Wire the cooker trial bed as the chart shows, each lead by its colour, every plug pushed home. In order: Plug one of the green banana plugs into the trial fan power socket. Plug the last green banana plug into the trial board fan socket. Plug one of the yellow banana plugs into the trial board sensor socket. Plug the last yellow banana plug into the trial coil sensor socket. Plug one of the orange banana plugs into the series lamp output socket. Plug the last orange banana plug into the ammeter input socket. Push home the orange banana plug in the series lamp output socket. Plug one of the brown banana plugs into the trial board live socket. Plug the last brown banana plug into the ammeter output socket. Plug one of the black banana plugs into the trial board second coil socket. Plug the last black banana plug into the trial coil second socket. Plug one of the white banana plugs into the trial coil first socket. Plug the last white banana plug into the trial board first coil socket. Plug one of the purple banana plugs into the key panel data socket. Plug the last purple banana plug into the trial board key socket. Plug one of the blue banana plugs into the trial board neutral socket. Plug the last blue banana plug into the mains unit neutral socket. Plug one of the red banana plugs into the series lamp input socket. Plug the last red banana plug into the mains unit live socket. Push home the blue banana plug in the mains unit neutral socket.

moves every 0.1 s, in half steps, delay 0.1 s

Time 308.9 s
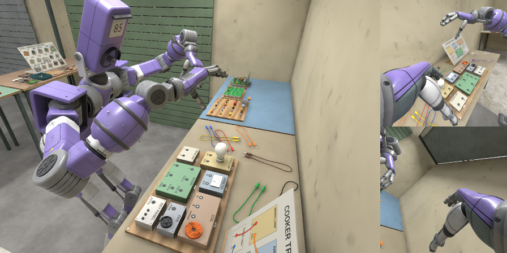C531 R516566416560569540552428545096t515488623i521606624m504606625r487607622e424591347 L498582496472593476436500577096t515512623i521394624m504394625r487393622e459581574

R461542477498500555500e500498500
R455538479497500553500e503500501
R451534478497500548500e500498500
R449530479496498545500e500498500
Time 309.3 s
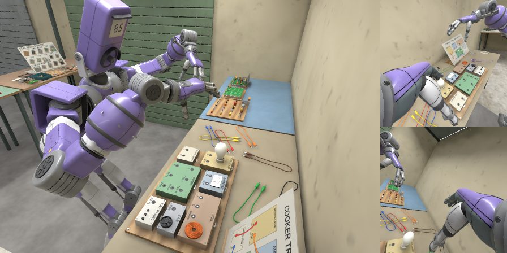C531 R506575412534585540574450545096t515488623i521606624m504606625r487607622e424591347 L498582496472593476436500577096t515512623i521394624m504394625r487393622e459581574

R449524479496498540500e500498500
R450518481495498536500e500498500
R452516482493498533500e503498501
R455514483495498530500e503498501
